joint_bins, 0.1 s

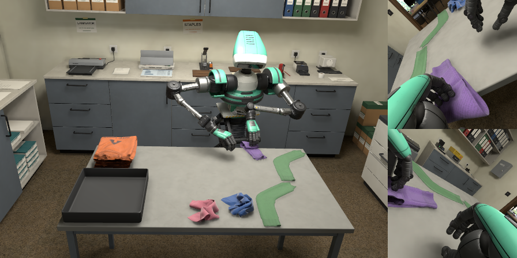R joints 87 87 -98 116 127 -21 -54, 487 -243 55, 26 28 -93, 62 69 38, 21, tips 15 29 124, 21 65 125, 4 65 125, -13 65 122, -28 68 110. L joints 74 17 -88 120 27 -100 91, 387 -74 28, 3 -1 -100, -100 8 -3, 56, tips 15 -13 124, 21 -84 125, 4 -84 125, -13 -82 122, -28 -84 109. Torso joints 216. Base. Camera 2092 -903 1012, -87 23 -44, 25 97 3

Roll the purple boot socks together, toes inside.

128 128 128 128 128 128 128 55 128 128 128 128 128 128 128 128 128 128 128 128 128 128 128 127 127 123 130 119 126 132 174 128 129 128 128 127 128 128 127 128 128 127 128 128 127 128 128 128 128 128
